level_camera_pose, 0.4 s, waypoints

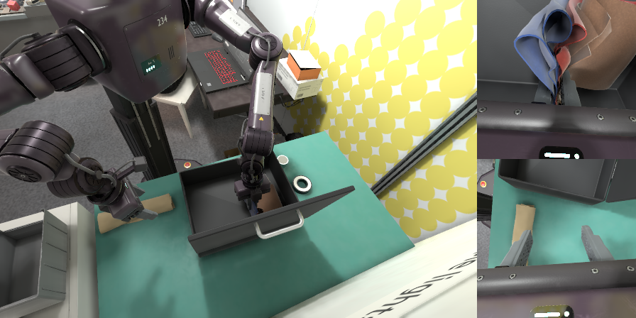R -207 567 251, 28 94 20, 59 0 -81, 68. L 92 767 343, 9 97 -23, 95 -1 32, 11. Base. Camera 848, 5 82 58, 100 -6 0
R448642313528594520559500419068 L523692336509597477595499532011 B500500500

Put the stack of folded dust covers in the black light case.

R448642313527594521560500420068 L520696335510597478595497532000
